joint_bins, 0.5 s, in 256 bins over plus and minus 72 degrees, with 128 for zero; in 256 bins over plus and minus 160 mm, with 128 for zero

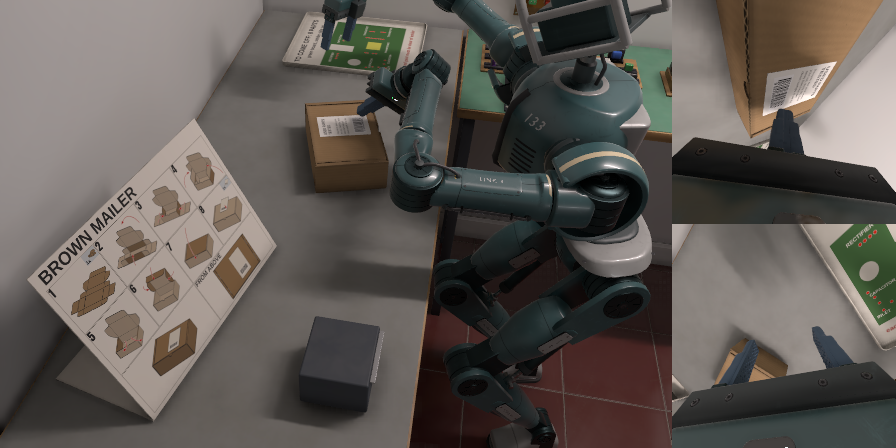R joints 108 66 -80 92 -87 105 -113, 473 -396 164, 21 1 -98, -63 -76 -14, 76. L joints 92 -4 -79 101 -130 86 10, 421 -180 107, 60 -37 -70, 78 8 63, 0. Torso joints 262. Base. Camera 539 1081 946, -3 -73 -69, -100 4 1

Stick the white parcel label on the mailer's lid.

128 128 128 128 128 128 128 177 128 130 128 121 129 123 121 0 128 128 128 128
